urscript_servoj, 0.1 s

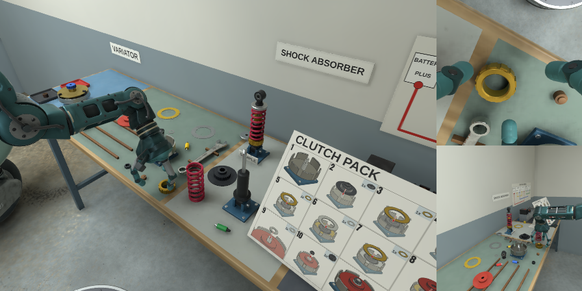R joints 11 8 75 -40 -85 -86, 399 -131 851, 0 0 -100, 19 98 0, 81, tips 0 -49 152, 42 25 152, -42 24 152. Torso joints 845. Base. Camera -51 -608 1442, 69 41 -60, 51 -86 0
servoj([0.1847, 0.1415, 1.3145, -0.6986, -1.4891, -1.4940])
rq_move(115)
set_thumb([0.000, -0.049, 0.152])
set_index([0.042, 0.025, 0.152])
set_middle([-0.042, 0.024, 0.152])
set_torso([0.845])
set_base([0.000, 0.000, 0.0000])

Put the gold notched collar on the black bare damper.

servoj([0.1871, 0.1610, 1.2011, -0.7067, -1.4145, -1.4333])
set_base([0.000, 0.000, -0.0002])
